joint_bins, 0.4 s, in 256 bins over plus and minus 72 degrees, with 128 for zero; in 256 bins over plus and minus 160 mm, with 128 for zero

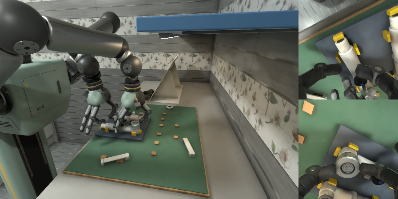R joints 127 7 -111 93 -71 35 -36, 505 10 64, 0 0 -100, -85 -52 0, 32, tips 0 -26 129, 23 78 145, 0 23 130, -23 78 145. L joints 136 12 -102 126 -67 26 85, 384 11 68, 18 4 -98, 48 87 12, 18, tips 0 20 129, 23 -102 129, 0 -16 131, -23 -103 129. Torso joints 552. Base. Camera 684 -533 397, -20 91 -37, 98 20 -2

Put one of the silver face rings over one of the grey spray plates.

128 128 128 128 128 128 128 73 128 127 128 128 135 124 128 129 128 128 135 124 128 128 128 128 128 128 128 13 128 125 128 128 128 128 128 131 128 128 128 128 128 128 128 128
